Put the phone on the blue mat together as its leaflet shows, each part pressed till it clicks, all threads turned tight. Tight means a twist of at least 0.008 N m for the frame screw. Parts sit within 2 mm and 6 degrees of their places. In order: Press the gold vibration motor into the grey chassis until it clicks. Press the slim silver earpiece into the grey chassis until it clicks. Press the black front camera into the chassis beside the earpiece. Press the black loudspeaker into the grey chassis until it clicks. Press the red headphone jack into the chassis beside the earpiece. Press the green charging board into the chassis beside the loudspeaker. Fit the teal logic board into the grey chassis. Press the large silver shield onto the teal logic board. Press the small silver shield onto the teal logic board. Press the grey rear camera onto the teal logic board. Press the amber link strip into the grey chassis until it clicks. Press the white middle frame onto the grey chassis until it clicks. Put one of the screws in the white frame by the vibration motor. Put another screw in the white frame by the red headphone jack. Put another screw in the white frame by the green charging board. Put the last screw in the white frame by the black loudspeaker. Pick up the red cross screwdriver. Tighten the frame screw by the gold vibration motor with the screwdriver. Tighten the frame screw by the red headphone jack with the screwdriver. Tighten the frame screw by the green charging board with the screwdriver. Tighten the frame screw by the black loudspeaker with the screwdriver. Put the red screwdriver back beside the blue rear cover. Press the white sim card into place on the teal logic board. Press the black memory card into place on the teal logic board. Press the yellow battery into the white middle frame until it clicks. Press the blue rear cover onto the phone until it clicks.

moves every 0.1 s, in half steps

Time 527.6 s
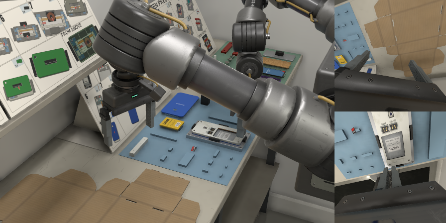C529 R565691571500600500542500591009e574593623 L490659515503600507420507440110e494573451

L517528511512554502500
L521530512513558503500e485532487
L523532513514562501500
L524532515516566503500
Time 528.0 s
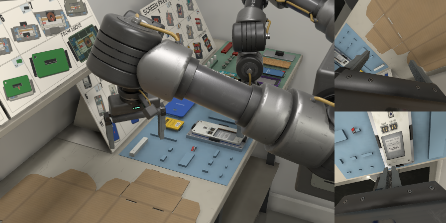C529 R565691571500600500542500591009e574593623 L494666518506599515403509479110e491578448

L527532514519568505500
L531532515521572507500e485538480
L534530515522572508500e487538481
L536528516524574512500e487540481
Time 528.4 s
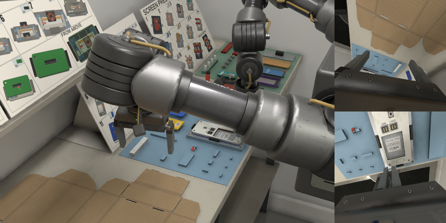C529 R565691571500600500542500591009e574593623 L500672521511596525405503531110e488585445

L537528515527576514500e488540480
L539524516529574516500e489540478
L541522516530574517500e491540477
L543518514530574520500e491544477
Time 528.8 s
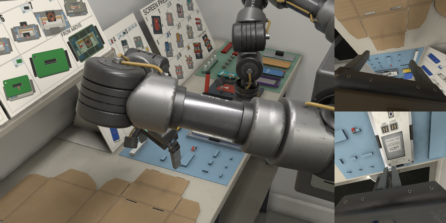C529 R565691571500600500542500591009e574593623 L508677524516592537435482574110e486593441

L543516514533574522500
L544512513537572525500
L544508513537568528500
L545504511537566530500e496540476
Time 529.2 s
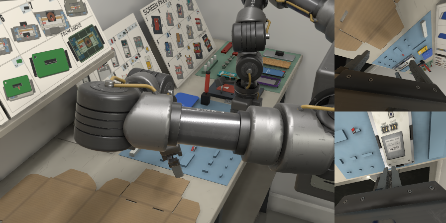C529 R565691571500600500542500591009e574593623 L517680527521584549483454587110e485602436

L544502510536564532500e496548473
Re500498500 L542500509537560533500e499546473
L538498508539556535500
L536492506539554537500
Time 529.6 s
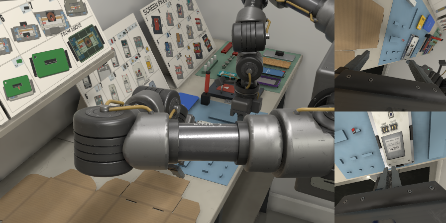C529 R565691571500600500542500591009e574593623 L526680529525575561532434568110e484610431

L536492504536550538500
L534488502536546538500
L532486503536542538500
L528486500535538539500
